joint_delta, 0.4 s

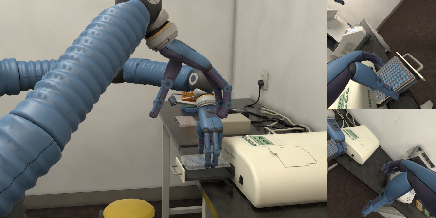R joints 85 64 -42 115 -108 98 -139, 669 -405 282, 0 0 -100, 100 0 0, 116, tips 15 -27 139, 23 111 142, 6 111 142, -11 111 137. L joints 100 20 -89 83 108 -58 -29, 786 -126 69, 0 -1 -100, -4 100 -1, 81, tips 15 15 143, 24 -81 142, 7 -81 142, -9 -34 61. Torso joints 227. Camera 507 -1164 473, 14 96 -23, 99 -15 0

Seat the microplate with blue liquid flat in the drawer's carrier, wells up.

R500500500500500500500500 L498500500500497503500485t500491502i500504499m500506499r500500500
